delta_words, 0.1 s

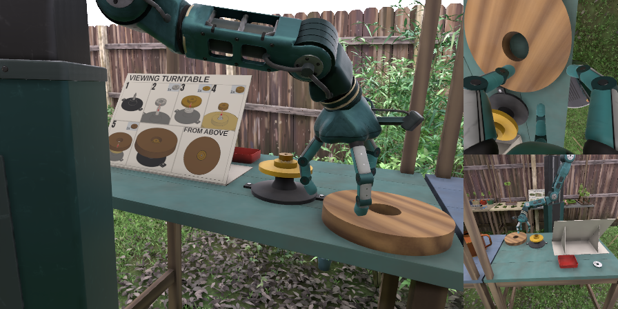R 197 168 499, 14 99 9, -84 16 -52, 97, tips 0 -57 153, 50 29 153, -49 28 152. Base. Camera 239, 1 22 98, 100 -3 0

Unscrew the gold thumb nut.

R left 18 up 20 away 43 tipnear 2 tipleft 2 close 19t500508500i490494500m511494500 B500500500
